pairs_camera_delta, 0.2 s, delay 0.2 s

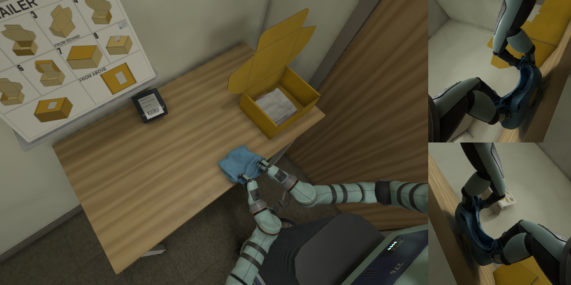R 184 89 894, -49 -33 81, -57 -58 -58, 3, tips 13 28 105, 18 43 106, 3 43 106. L 106 139 869, -49 -33 81, 6 91 41, 4, tips 12 -25 105, 16 -41 105, 5 -42 105. Base. Camera 897, 3 -42 -91

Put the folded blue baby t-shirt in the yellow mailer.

R: position x=-6 y=-20 z=-17 rotation rx=-4.8 ry=+3.6 rz=-1.9 grip=-3 thumb thumb_x=+2 thumb_y=+24 thumb_z=-9 index index_x=-2 index_y=-15 index_z=-6 middle middle_x=+1 middle_y=-7 middle_z=-4 | L: position x=-7 y=-20 z=-17 rotation rx=-5.4 ry=+3.2 rz=-1.1 grip=-4 thumb thumb_x=+2 thumb_y=-24 thumb_z=-8 index index_x=+0 index_y=+14 index_z=-6 middle middle_x=+0 middle_y=+7 middle_z=-4 | base forward=+0 left=+0 turn_left=+0.0
